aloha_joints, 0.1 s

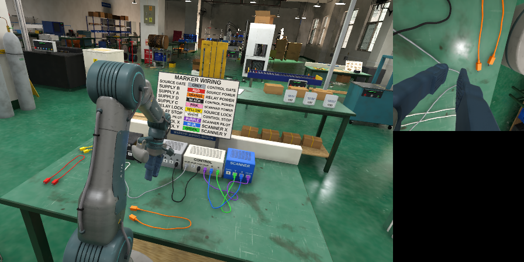R joints 9 15 115 6 64 -74, 427 -42 903, -22 13 -97, -85 46 26, 21. Torso joints 44. Base. Camera -337 -197 1481, 91 -3 -41, 0 -100 8
[0.162, 0.258, 2.003, 0.102, 1.125, -1.288, 0.23, 0.044, 0.000, 0.000, 0.000]

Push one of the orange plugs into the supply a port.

[0.083, 0.190, 2.130, 0.045, 1.098, -1.454, 0.23, 0.044, 0.000, 0.000, 0.000]
